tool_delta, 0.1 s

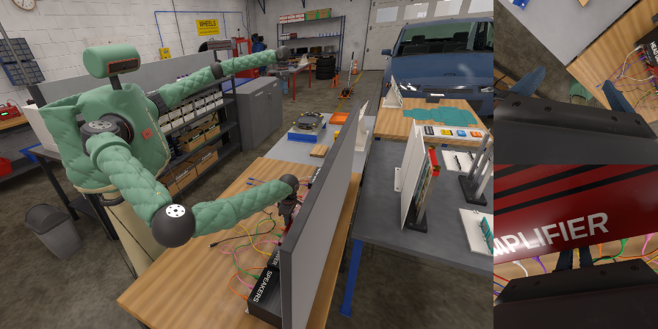R 112 772 806, -2 100 0, -49 -1 -87, 12. L 201 345 1537, -1 100 0, 10 0 -99, 110. Base. Camera 814, -5 49 87, 100 10 0

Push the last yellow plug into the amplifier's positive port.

R503500500501502500488 L501500500 B500500500
